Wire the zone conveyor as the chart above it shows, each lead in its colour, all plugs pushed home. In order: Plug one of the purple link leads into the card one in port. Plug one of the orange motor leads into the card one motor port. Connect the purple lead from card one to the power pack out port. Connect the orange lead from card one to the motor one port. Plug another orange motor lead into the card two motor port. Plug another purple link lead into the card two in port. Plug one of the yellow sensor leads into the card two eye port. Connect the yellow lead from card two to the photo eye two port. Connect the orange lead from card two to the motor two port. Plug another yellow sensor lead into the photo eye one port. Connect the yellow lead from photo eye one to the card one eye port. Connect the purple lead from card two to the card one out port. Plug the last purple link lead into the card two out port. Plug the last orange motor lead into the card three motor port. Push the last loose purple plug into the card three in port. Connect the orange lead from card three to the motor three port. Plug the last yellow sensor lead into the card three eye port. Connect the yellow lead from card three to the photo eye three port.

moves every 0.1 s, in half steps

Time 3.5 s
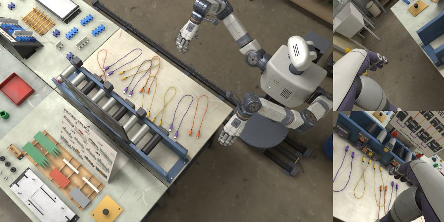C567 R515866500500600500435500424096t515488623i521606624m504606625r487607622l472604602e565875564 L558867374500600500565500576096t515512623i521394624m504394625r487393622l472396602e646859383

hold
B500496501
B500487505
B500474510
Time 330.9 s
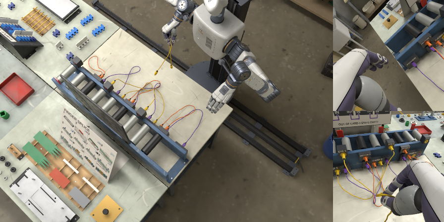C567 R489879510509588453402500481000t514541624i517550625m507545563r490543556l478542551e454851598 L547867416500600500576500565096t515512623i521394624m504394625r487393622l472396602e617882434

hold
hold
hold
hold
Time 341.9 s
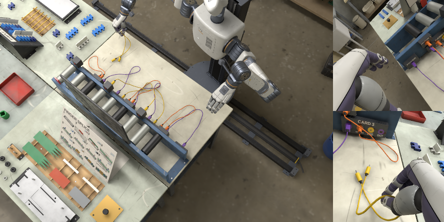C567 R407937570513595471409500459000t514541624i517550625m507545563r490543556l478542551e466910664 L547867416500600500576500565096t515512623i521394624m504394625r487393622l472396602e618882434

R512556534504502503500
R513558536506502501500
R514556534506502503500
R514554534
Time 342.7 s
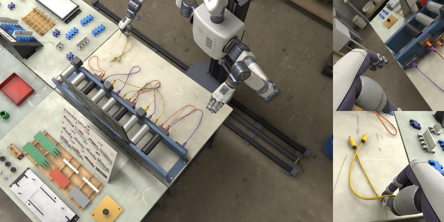C567 R412960584510597477408500461000t514541624i517550625m507545563r490543556l478542551e479912672 L547867416500600500576500565096t515512623i521394624m504394625r487393622l472396602e618882434

hold
R500502500500500500500
hold
R500500500
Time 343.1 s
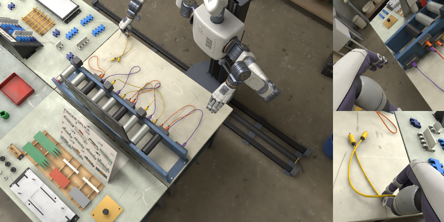C567 R413961584509597477408500461000t514541624i517550625m507545563r490543556l478542551e480913672 L547867416500600500576500565096t515512623i521394624m504394625r487393622l472396602e617882434

hold
R500500500i502489496
R500508500t502505498i501495498m500499503r500499502l500499501
R500514500t501494500i499507500m500499506r500499503l501499503
R500514500t502487500i498518501m500499510r500498508l501497506
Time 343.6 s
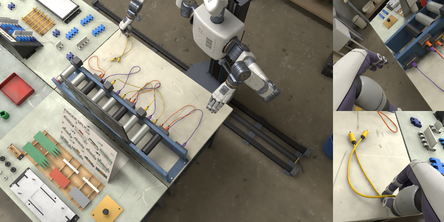C567 R413962584509597477408500461000t514540624i517552625m507544566r490542558l478541552e480913672 L547867416500600500576500565096t515512623i521394624m504394625r487393622l472396602e617882434

R500508500t501487500i498515500m500500509r500499505l501498507
R498494500500502500500
R496474497500506500500r500500502l500500502
R497452494500510500500r500500502l500500501
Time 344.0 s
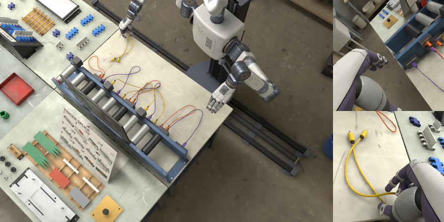C567 R412962584509597477407500462012t515528624i515566625m507544574r490541563l479539559e479913672 L547867416500600500576500565096t515512623i521394624m504394625r487393622l472396602e617882434

R495440489500516500500r500500502
R490448483496524501500r500500502
R487464474492530503500
R484482468490534503500
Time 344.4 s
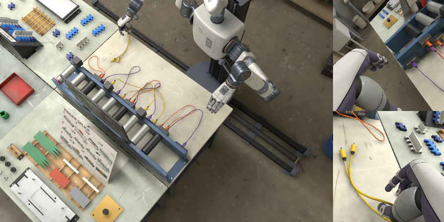C567 R410950580504596473402498479013t515527624i515566625m507544575r490540566l479539559e476912670 L547867416500600500576500565096t515512623i521394624m504394625r487393622l472396602e617882434

R484496466488536502500
R487504464487536504500
R487504464487536504500
R486502466487538504500
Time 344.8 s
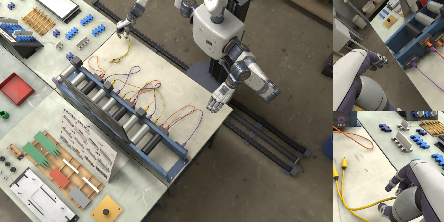C567 R407950573493593465400495506013t515527624i515566625m507544575r490540566l479539559e468910665 L547867416500600500576500565096t515512623i521394624m504394625r487393622l472396602e617882434

R484502466487538504500
R485502464487536504500
R487502464488536502500
R487502464490536503500e448486447
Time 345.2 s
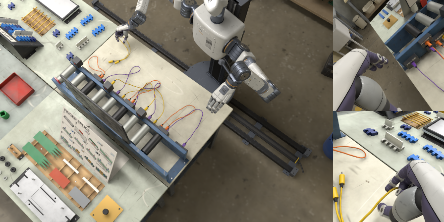C567 R403950565480589460406494533013t515527624i515566625m507544575r490540566l479539559e458908657 L547867416500600500576500565096t515512623i521394624m504394625r487393622l472396602e617882434

R487502464489538505500e449484441
R487502464487538504500e451486439
R487504462487538504500e451486431
R485502462487536504500
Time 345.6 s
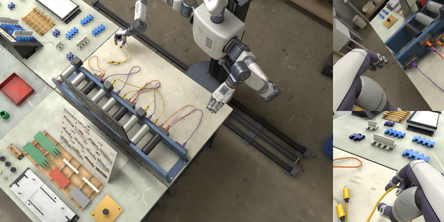C567 R400951558468585459417495556013t515527624i515566625m507544575r490540566l479539559e447905644 L547867416500600500576500565096t515512623i521394624m504394625r487393622l472396602e618882434

R485502464490536503500
R483510461490536503500
R481522459490536503500
R479538461494534503500
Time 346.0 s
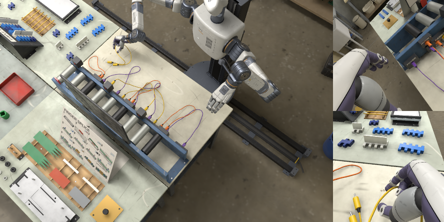C567 R396953549453580463437499578013t515527624i515567625m507544575r490540566l479539559e438905628 L547867416500600500576500565096t515512623i521394624m504394625r487393622l472396602e617882434

R476548465498528502500
R481544473500520500500
R486532482500514500500
R495516491
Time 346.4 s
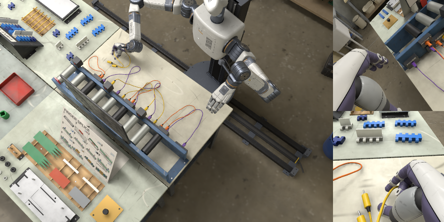C567 R391962543447580471451500587013t515527624i515567625m507544575r490540566l479539559e434908614 L547867416500600500576500565096t515512623i521394624m504394625r487393622l472396602e617882434

hold
R500500500
hold
hold
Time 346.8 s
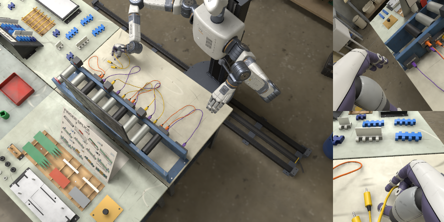C567 R391962543447580471452500588013t515527624i515567625m507544575r490540566l479539559e434908614 L547867416500600500576500565096t515512623i521394624m504394625r487393622l472396602e617882434

hold
hold
hold
hold
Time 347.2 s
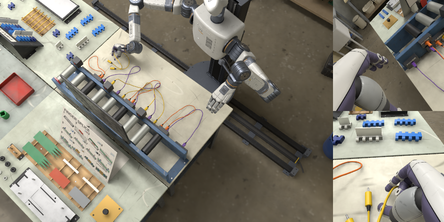C567 R391962543447580471452500588013t515527624i515567625m507544575r490540566l479539559e434908614 L547867416500600500576500565096t515512623i521394624m504394625r487393622l472396602e617882434

hold
hold
hold
hold
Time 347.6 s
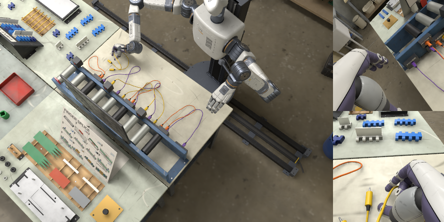C567 R391962543447580471452500587013t515527624i515567625m507544575r490540566l479539559e434908614 L547867416500600500576500565096t515512623i521394624m504394625r487393622l472396602e617882434

hold
hold
hold
hold
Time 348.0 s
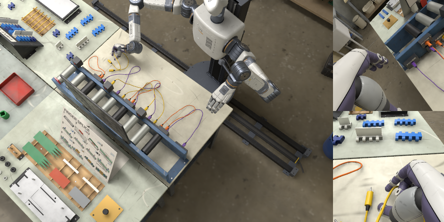C567 R391962543447580471452500588013t515527624i515567625m507544575r490540566l479539559e434908614 L547867416500600500576500565096t515512623i521394624m504394625r487393622l472396602e617882434

hold
Rt500504500i500496500
hold
Ri500496500
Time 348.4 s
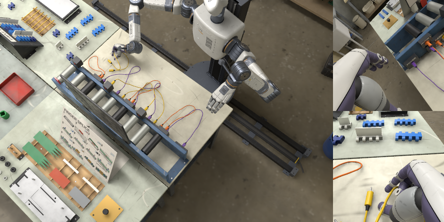C567 R391962543447580471452500588009t515529624i515564625m507544575r490540566l479539559e434908614 L547867416500600500576500565096t515512623i521394624m504394625r487393622l472396602e617882434

Rt500503500i500495500
Rt500503500
Ri501495500
Rt500503500i501495500
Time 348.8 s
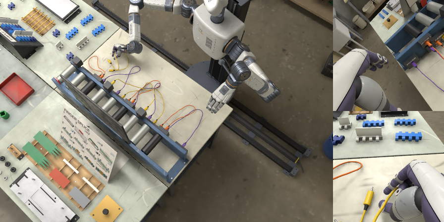C567 R391962543447580471452500588004t515532624i516560625m507544575r490540566l479539559e434908614 L547867416500600500576500565096t515512623i521394624m504394625r487393622l472396602e617882434

Rt500503500i501495500
Rt500503500i500495500
Rt500503501i500495500
Rt500503500i501495499
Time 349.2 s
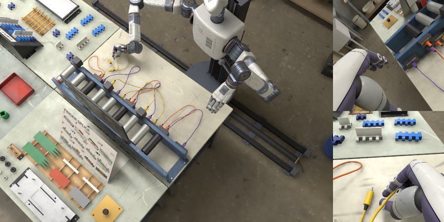C567 R391962543447580471452500588000t515536624i516553626m507544575r490540566l479539559e434908614 L547867416500600500576500565096t515512623i521394624m504394625r487393622l472396602e617882434

Rt500505500i501494498
Rt500506500
hold
Rt500507499
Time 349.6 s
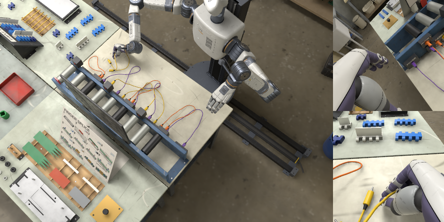C567 R391962543447580471452500587000t515539625i517551625m507544575r490540566l479539559e434908614 L547867416500600500576500565096t515512623i521394624m504394625r487393622l472396602e617882434

Rt500508499
hold
Ri500499500
Rt501507497i501494498m500500499r500500499
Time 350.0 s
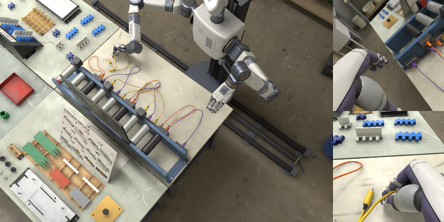C567 R391962543447580471452500587000t514541626i516553626m507544575r490540566l479539559e434908614 L547867416500600500576500565096t515512623i521394624m504394625r487393622l472396602e617882434

Rt501513496i502487496m500500497r500500497l500500498
Rt502515495i503484494l501500497
Rm500500497r500500497
Rm500500497r500500497l501501497
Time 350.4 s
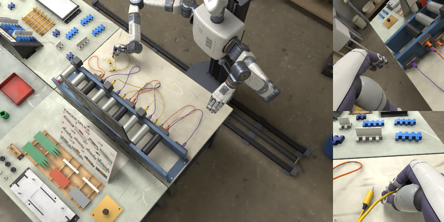C567 R391962543447580471452500588000t514543625i518552626m507544571r490540563l479539557e434908614 L547867416500600500576500565096t515512623i521394624m504394625r487393622l472396602e617882434

R500496500500498500500t502515495m500500497r500500497
R500490500500494500500m500500497r500500497l500500498
R498482498500490498500m500500497r500500497l500500498
R498474498502484498500m500500497l500500498
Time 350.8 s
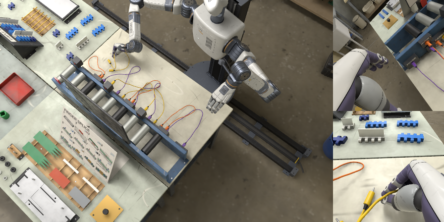C567 R391960543449580469448500585000t514543625i518552626m507544567r490540559l479540554e434907615 L547867416500600500576500565096t515512623i521394624m504394625r487393622l472396602e617882434

R499464496502476498500m500500497r500501498l500501498
R499454494502470498500m500500497r500501498
R499448494503466496500l500501499
R499446494503464496500m500501498r499501499l500501499
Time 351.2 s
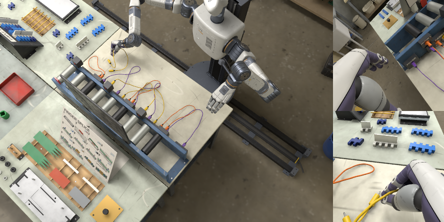C567 R391951541457582461432499573000t514543625i518552626m507544564r490541557l479541552e436904623 L547867416500600500576500565096t515512623i521394624m504394625r487393622l472396602e617882434

R499444494504464497500
R497442494504464497500r500501499l500501499
R497444492503464496500r500502499
R495442489502464498500e514484530
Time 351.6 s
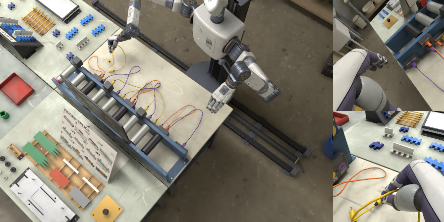C567 R391940539470584455416499555000t514543625i518552626m507545563r490542556l478542551e440901630 L547867416500600500576500565096t515512623i521394624m504394625r487393622l472396602e617882434

R495442489502464498500e513482524
R495440489502464498500
R496438487502464498500
R494436487502464498500
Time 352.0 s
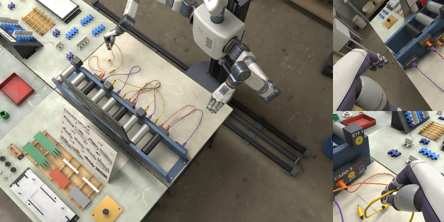C567 R391928537484585450405500531000t514543625i518552626m507545563r490543556l478542551e442898634 L547867416500600500576500565096t515512623i521394624m504394625r487393622l472396602e618882434

R494438485504464501500
R492436485502464500500
R492436483502462500500
R492436483502464500500
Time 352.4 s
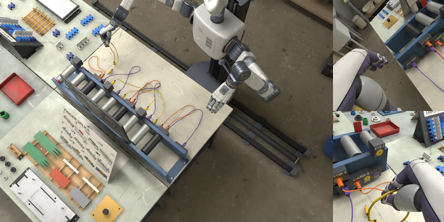C567 R390914534498586449400500504000t514543625i518552626m507545562r490543556l478542551e442895633 L547867416500600500576500565096t515512623i521394624m504394625r487393622l472396602e617882434

R494436483502464500500
R494436481502464500500
R492438483502466502500
R494442485502468502500e494474471
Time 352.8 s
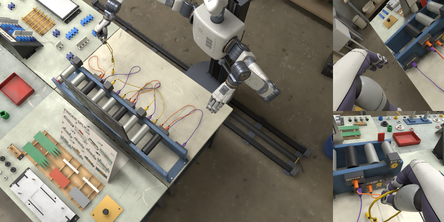C567 R389900530511587452403500477000t514543625i518552626m507545562r490543556l478542551e440891628 L547867416500600500576500565096t515512623i521394624m504394625r487393622l472396602e617882434

R496452487500472500500
R495460489500478500500
R497476494502486500500
R499484496500492500500
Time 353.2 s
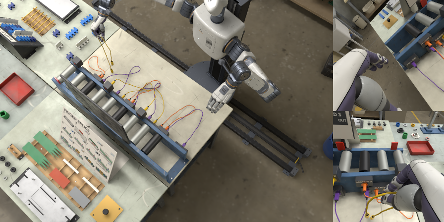C567 R388890527520588456409500458000t514543625i518552626m507545562r490543556l478542551e439887622 L547867416500600500576500565096t515512623i521394624m504394625r487393622l472396602e618882434

R498492498
hold
hold
hold
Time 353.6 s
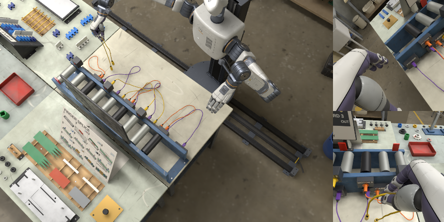C567 R388889527521587456410500457000t514543625i518552626m507545562r490543556l478542551e439887621 L547867416500600500576500565096t515512623i521394624m504394625r487393622l472396602e618882434

hold
hold
hold
hold
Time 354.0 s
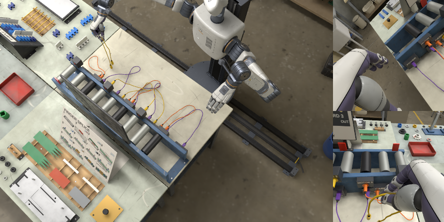C567 R388889527521587456410500457000t514543625i518552626m507545562r490543556l478542551e439887622 L547867416500600500576500565096t515512623i521394624m504394625r487393622l472396602e618882434

hold
hold
hold
hold
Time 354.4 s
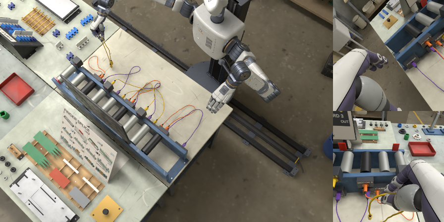C567 R388889527521587456410500457000t514543625i518552626m507545562r490543556l478542551e439887622 L547867416500600500576500565096t515512623i521394624m504394625r487393622l472396602e618882434

hold
hold
hold
hold
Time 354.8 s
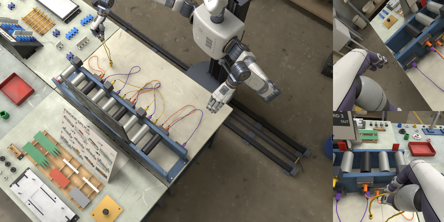C567 R388889527521587456410500457000t514543625i518552626m507545562r490543556l478542551e439887622 L547867416500600500576500565096t515512623i521394624m504394625r487393622l472396602e618882434

hold
hold
hold
hold
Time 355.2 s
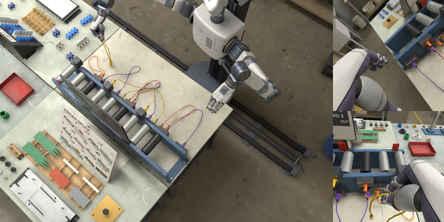C567 R388889527521587456410500457000t514543625i518552626m507545562r490543556l478542551e439887622 L547867416500600500576500565096t515512623i521394624m504394625r487393622l472396602e618882434

R500500500502500500500
hold
hold
hold
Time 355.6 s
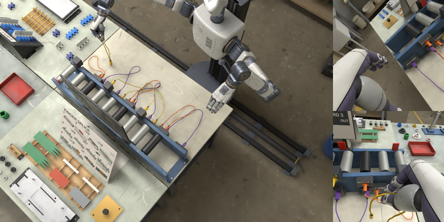C567 R388889527521588457410500457000t514543625i518552626m507545562r490543556l478542551e439886621 L547867416500600500576500565096t515512623i521394624m504394625r487393622l472396602e618882434

hold
hold
hold
hold
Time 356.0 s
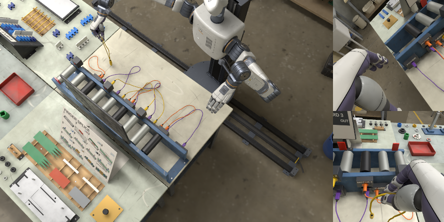C567 R388889527521588457410500457000t514543625i518552626m507545562r490543556l478542551e439886621 L547867416500600500576500565096t515512623i521394624m504394625r487393622l472396602e618882434

hold
hold
hold
hold
hold
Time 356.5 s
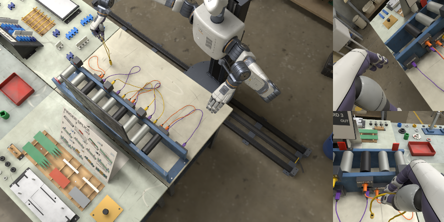C567 R388889527521588457410500457000t514543625i518552626m507545562r490543556l478542551e439886621 L547867416500600500576500565096t515512623i521394624m504394625r487393622l472396602e618882434

hold
hold
R503504504
R507508507500498500500
R512516514
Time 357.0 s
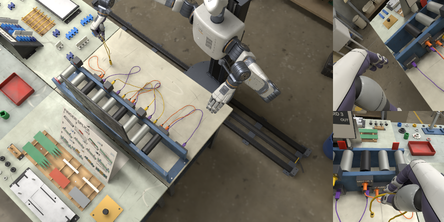C567 R389890528521588457410500457000t514543625i518552626m507545562r490543556l478542551e439887622 L547867416500600500576500565096t515512623i521394624m504394625r487393622l472396602e618882434

R517522520502498500500
R522532529504496503500
R530538534506496503500
R534542537506496503500
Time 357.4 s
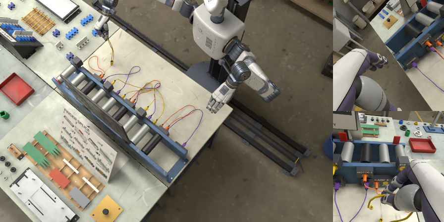C567 R394897533520589459411500455000t514543625i518552626m507545562r490543556l478542551e441891630 L547867416500600500576500565096t515512623i521394624m504394625r487393622l472396602e618882434

R531544538504496501500
R531546540504496501500
R531548544506498503500
R528548546508498503500
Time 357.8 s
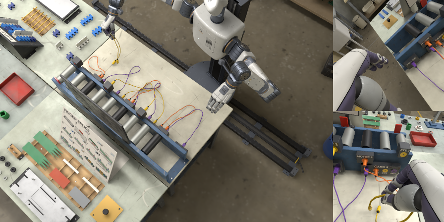C567 R400907542520591463412500453000t514543625i518552626m507545562r490543556l478542551e445897641 L547867416500600500576500565096t515512623i521394624m504394625r487393622l472396602e618882434

R526550546508498503500
R524552546506498503500
R526554548506500503500
R524552550508500503500
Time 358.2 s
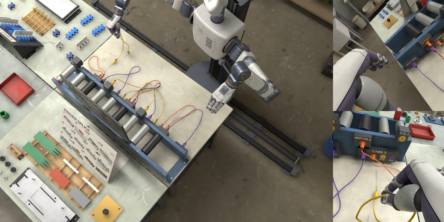C567 R405916551518593467412500452000t514543625i518552626m507545562r490543556l478542551e452903651 L547867416500600500576500565096t515512623i521394624m504394625r487393622l472396602e618882434

R522552547508500503500
R520554547508500503500
R516554544506502503500
R513554542506502503500
